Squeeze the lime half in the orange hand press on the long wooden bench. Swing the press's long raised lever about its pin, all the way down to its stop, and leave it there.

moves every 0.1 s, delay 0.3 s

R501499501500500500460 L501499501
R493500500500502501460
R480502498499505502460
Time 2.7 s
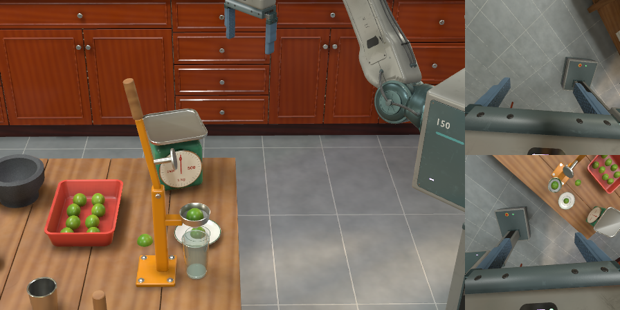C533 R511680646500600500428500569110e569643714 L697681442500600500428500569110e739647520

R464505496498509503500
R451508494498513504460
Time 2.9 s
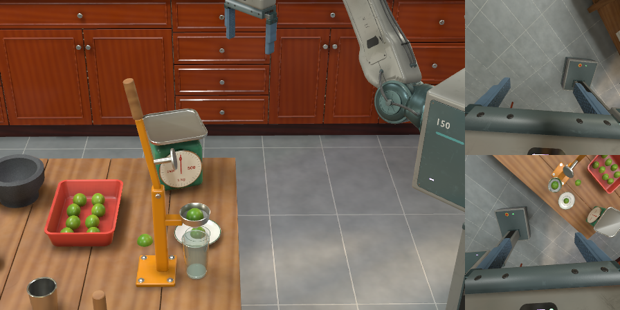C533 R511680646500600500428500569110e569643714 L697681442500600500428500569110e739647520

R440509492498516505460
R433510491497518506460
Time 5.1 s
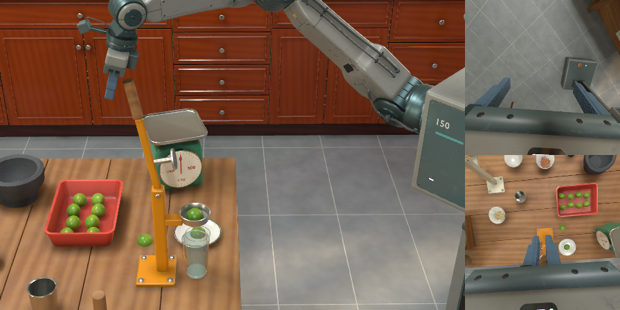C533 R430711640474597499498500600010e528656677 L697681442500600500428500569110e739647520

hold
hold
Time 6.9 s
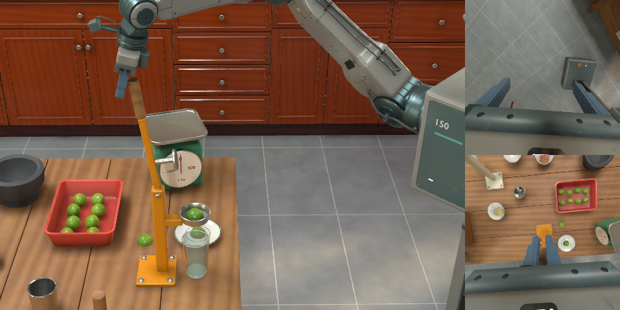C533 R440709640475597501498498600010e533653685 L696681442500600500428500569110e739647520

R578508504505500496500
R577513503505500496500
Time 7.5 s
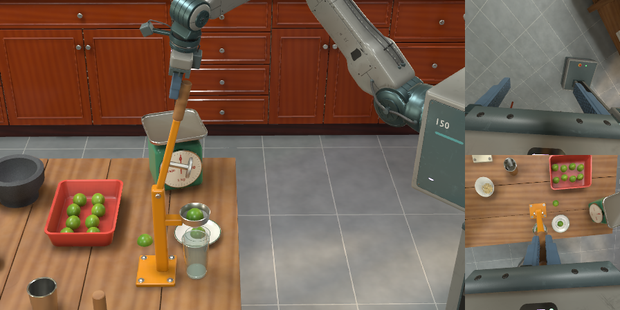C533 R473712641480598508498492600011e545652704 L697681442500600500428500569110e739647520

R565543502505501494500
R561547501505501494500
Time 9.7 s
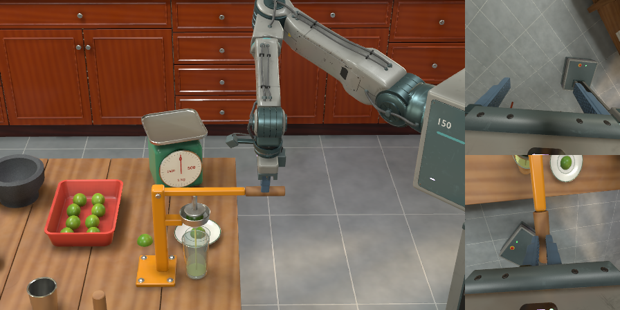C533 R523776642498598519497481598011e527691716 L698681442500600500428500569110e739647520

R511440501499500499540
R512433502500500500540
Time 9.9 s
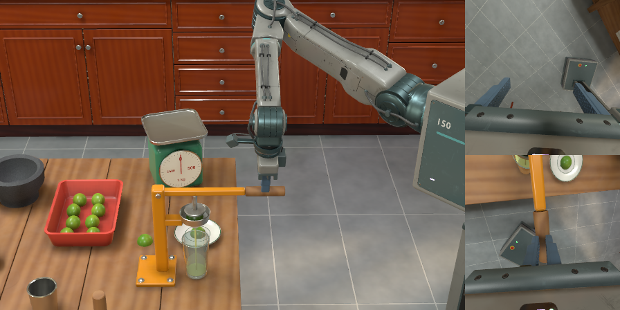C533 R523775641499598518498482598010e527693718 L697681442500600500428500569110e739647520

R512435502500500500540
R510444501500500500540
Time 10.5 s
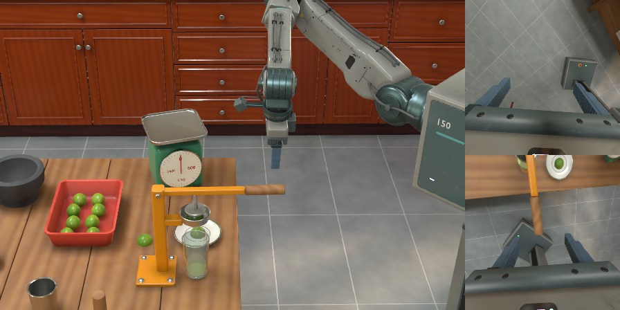C533 R528748641499599517498483598094e539674720 L698681442500600500428500569110e739647520

hold
hold
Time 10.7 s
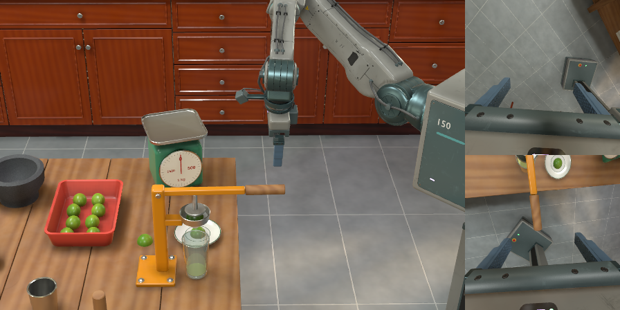C533 R528745641500599517497483598110e541670719 L697681442500600500428500569110e739647520

hold
R501499501
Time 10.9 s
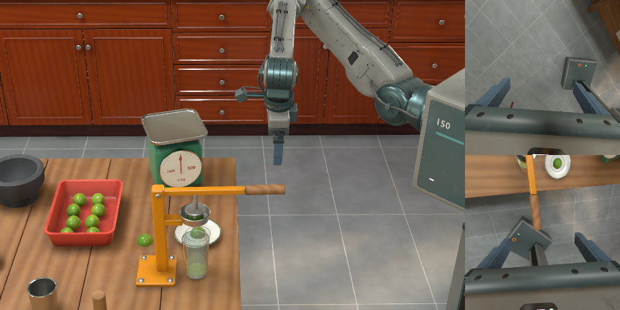C533 R528745641500599517498483598110e541670719 L697681442500600500428500569110e739647520

hold
hold
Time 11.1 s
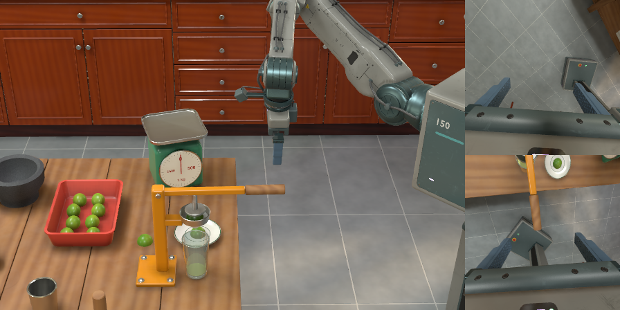C533 R528745641500599517498483599110e541670719 L697681442500600500428500569110e739647520

hold
hold
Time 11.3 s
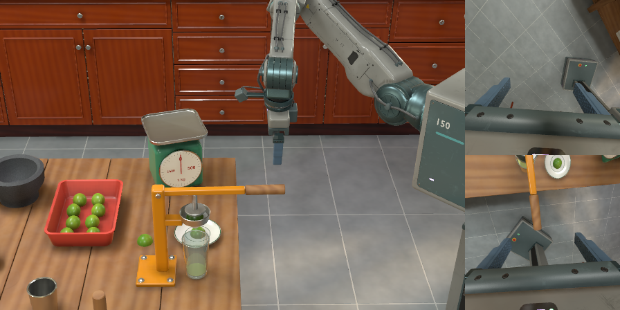C533 R528745641500599517498483598110e541670719 L697681442500600500428500569110e739647520

hold
hold
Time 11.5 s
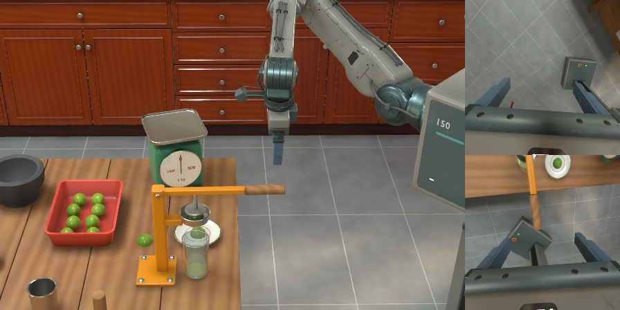C533 R528745641500599517498483598110e541670719 L697681442500600500428500569110e739647520

hold
hold
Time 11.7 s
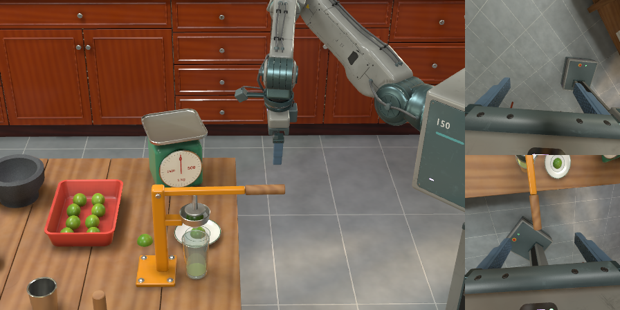C533 R528745641500599517498483598110e541670719 L697681442500600500428500569110e739647520

done
